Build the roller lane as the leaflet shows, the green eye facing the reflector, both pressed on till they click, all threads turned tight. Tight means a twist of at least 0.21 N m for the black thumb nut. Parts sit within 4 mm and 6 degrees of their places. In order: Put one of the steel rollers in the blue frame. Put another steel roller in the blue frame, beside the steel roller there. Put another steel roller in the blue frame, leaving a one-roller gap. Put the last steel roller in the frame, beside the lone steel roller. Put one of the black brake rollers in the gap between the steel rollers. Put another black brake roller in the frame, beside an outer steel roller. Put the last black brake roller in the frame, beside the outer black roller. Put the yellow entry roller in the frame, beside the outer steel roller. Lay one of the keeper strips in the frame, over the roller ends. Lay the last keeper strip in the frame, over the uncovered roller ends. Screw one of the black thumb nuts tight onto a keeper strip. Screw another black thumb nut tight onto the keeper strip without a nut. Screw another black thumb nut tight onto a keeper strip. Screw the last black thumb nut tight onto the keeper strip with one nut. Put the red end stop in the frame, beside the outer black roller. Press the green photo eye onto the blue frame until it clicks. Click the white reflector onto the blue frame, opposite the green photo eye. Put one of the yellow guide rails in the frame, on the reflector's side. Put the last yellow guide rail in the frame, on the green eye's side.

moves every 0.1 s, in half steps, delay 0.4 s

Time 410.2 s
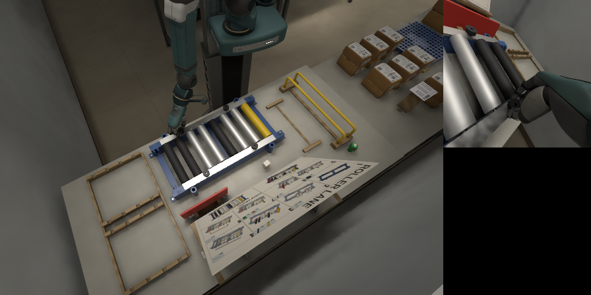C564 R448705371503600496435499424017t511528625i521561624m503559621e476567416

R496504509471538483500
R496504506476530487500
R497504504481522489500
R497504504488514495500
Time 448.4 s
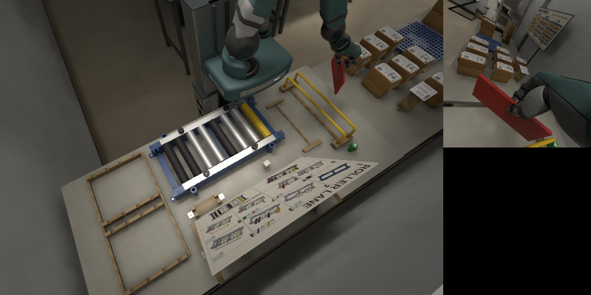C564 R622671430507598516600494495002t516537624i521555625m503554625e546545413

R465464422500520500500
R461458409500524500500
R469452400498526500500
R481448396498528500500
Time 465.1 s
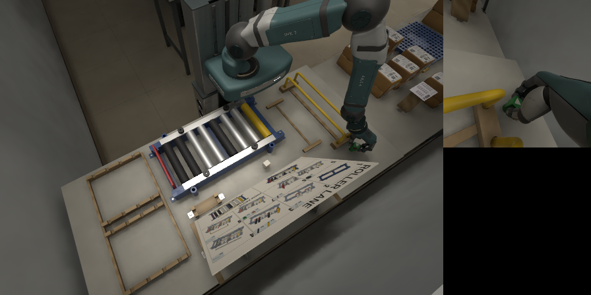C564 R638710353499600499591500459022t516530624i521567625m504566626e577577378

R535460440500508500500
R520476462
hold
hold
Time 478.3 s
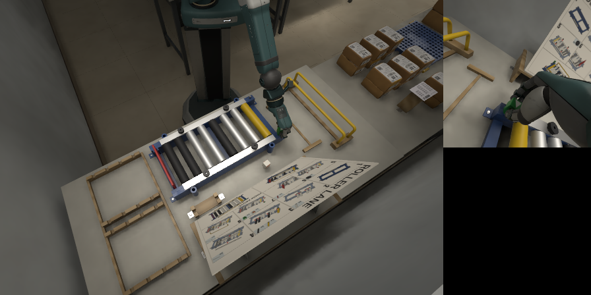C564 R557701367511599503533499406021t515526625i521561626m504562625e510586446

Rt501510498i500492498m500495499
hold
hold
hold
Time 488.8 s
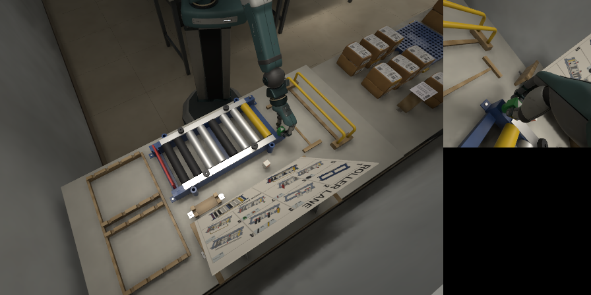C564 R557701368492600494559500419017t514530625i521562625m504562626e511586447

Rt503535484i499479491m501487494
Rt503535484
hold
hold
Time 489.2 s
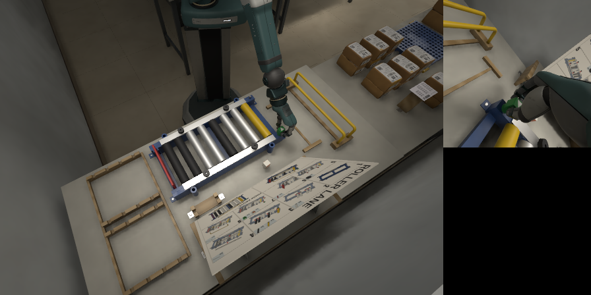C564 R557701368492600494559500419016t514530625i521561625m504562626e511586447

Rt506534485i499483493
Rt507534485
hold
Rt505533485i498482493
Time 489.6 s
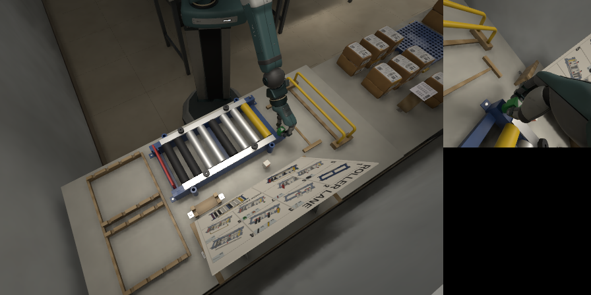C564 R557701368492600494559500419016t514531624i521561625m506562626e511586447

hold
Rt503533485
hold
hold
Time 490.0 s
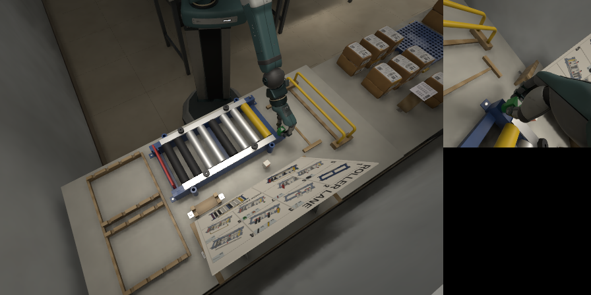C564 R557701368492599494559500419016t517531625i522562625m506562626e511586447

hold
R500506500
R500510500
R500514500
R500520500
R499526499
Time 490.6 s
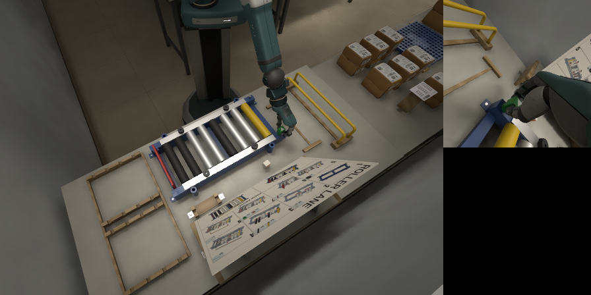C564 R557701368492599494559500419016t517531624i521562625m505562626e511586447

R499530499
R500534500
R500536500
hold
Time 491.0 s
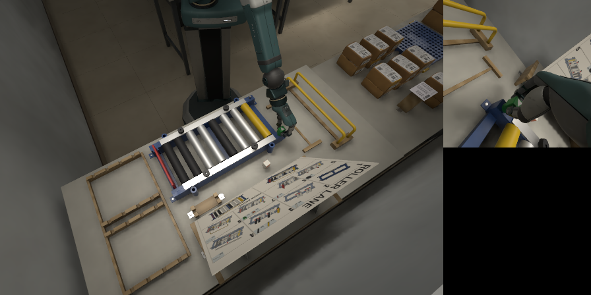C564 R557701368492599493559499419015t516531624i521562625m505561625e512587447

hold
hold
R499522499
R499512499
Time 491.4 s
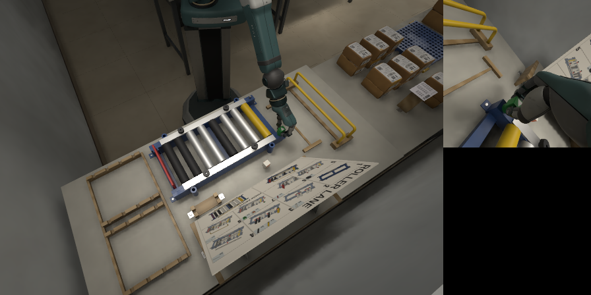C564 R557702368493599493559499419015t516530624i521561625m505560625e512588446

R499506499
R499500499
R499500499
hold
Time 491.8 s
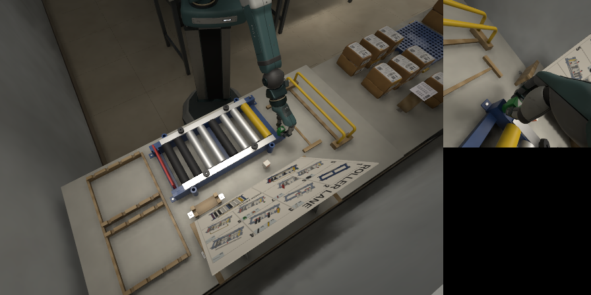C564 R557702368492599494559499419016t516530624i521561625m505560625e512587447

hold
Rt499506499i500499500m499499500
Rt499510498i500496499m499497499
R499500499t500515496i500493498m499496498
R499498499
hold
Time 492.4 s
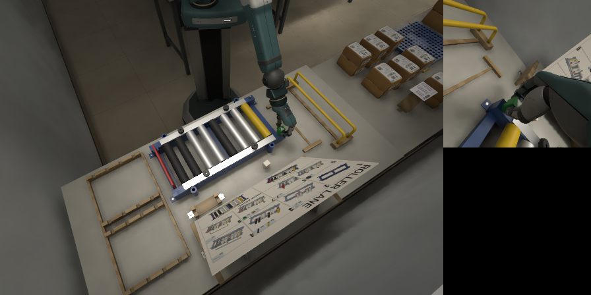C564 R557701368492599494559500419017t516529625i521562625m504561625e512587447

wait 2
Rt500508498i500496499m500498499
Rt500499500i500499500m500499500
Rt500498500i500502500m500502500
Rt500496500i500504500m500504500
R500498500t499491500i500511500m500511500
Rt499492499i500509500m500510500
Rt499495500
Rt499499500
hold
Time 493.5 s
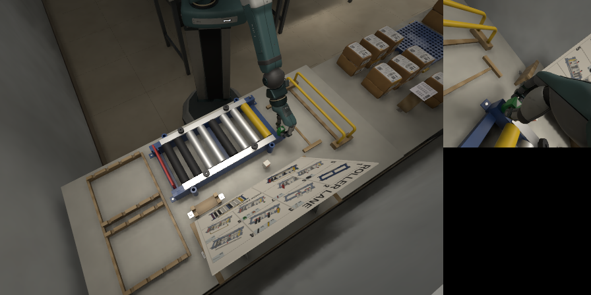C564 R557701368492599494559500419024t517526625i521566626m504565625e511586447

hold
hold
hold
R500476500
R497454497
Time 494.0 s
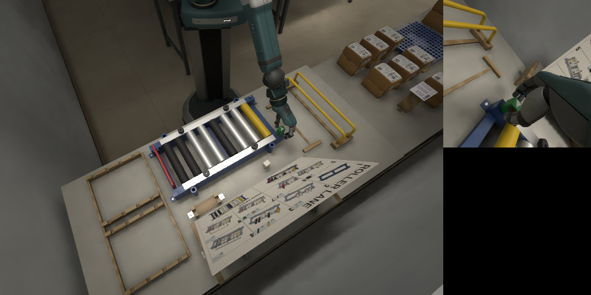C564 R557701368492600494559500419039t515520625i521573625m504573625e511586447

R487452474496500501500
R474468448494500503500
R462498421493500504500
R454524406490500507500
R450536402490500507500
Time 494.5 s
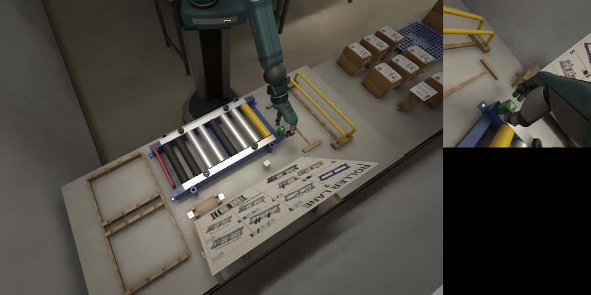C564 R556694366492599493559499419039t515520625i521573625m504573625e510583448

R450536407490500507500
R456534423491500505500
R468534445493500504500
R481530471
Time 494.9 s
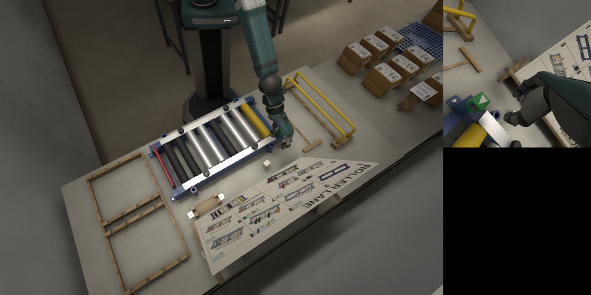C564 R548697348487598487559497419039t515520625i521573625m504573625e506593441

R492524488
R497512497497500500500
hold
hold
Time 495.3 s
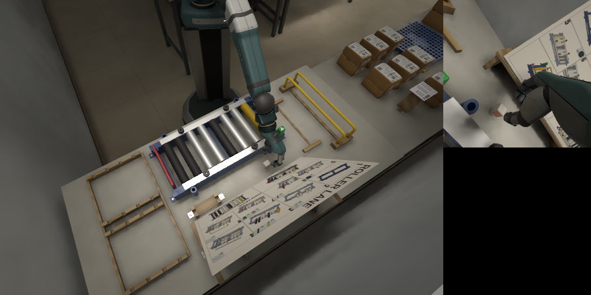C564 R541704336484597483559495419039t515520625i521573625m504573625e504606436

hold
R499518499501502499500
R499534499503504497500
R499544499
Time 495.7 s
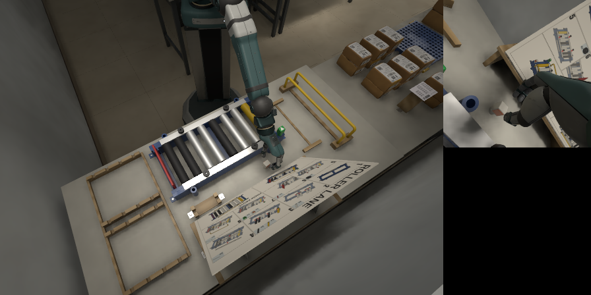C564 R541705335484597482559494419039t515520625i521573625m504573625e504607436

R500540497
R500534500
R500524500
R500514500
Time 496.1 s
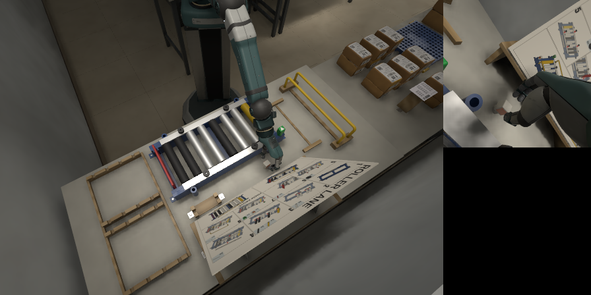C564 R541711335485598484557495418039t515520625i521573625m504573625e504612435

hold
hold
hold
Rt500507500i500495500m500495500
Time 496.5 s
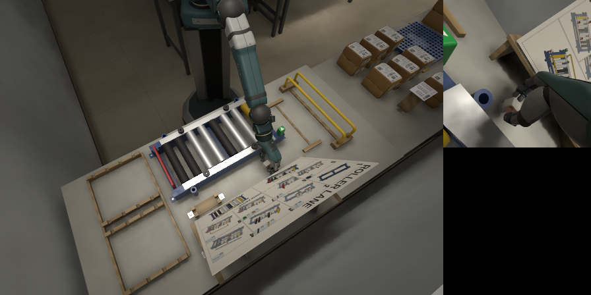C564 R541716335485598484557495418039t515520625i521573625m504573625e504617434

hold
Rt500507500i500494500m500495500
Rt500506500i500494500m500495500
Rt500506500i500494500m500495500
Rt500505500i500494500m500495500
Rt500501500i500499500m500494500
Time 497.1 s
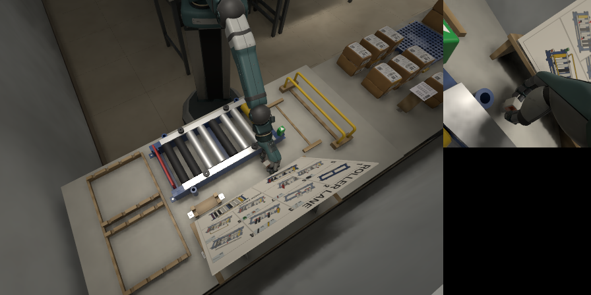C564 R541716335485597483557495418029t515525625i521569626m504569625e504617434

Rt500505498i500497499m500499499
Rt501510497i500495498m500499499
Rt501514496i499493498m500498498
Rt501512497
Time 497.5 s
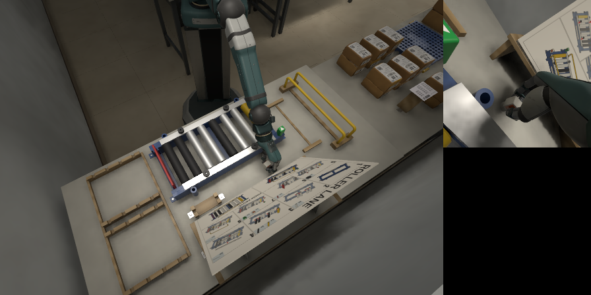C564 R541716335485597483557495418019t515529625i521563626m504564626e504617434

Rm500496499
Ri500492498m500496499
hold
hold
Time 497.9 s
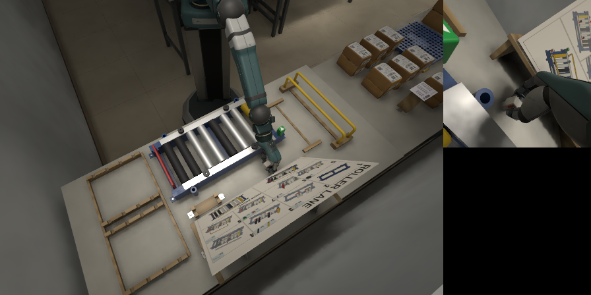C564 R541716335485598483557495418018t515531624i521563626m504564625e504617434

Ri500494498
hold
hold
hold
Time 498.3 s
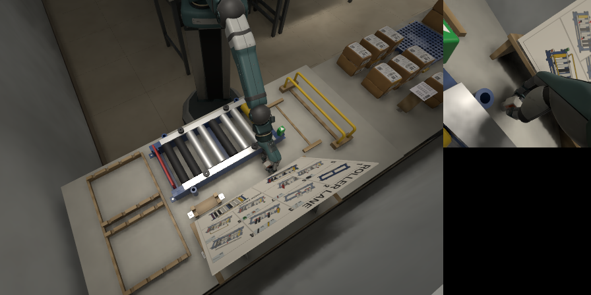C564 R541716335485597483557495418018t515531625i521563626m504564626e504617434

hold
Rt500511497i499495499
hold
hold
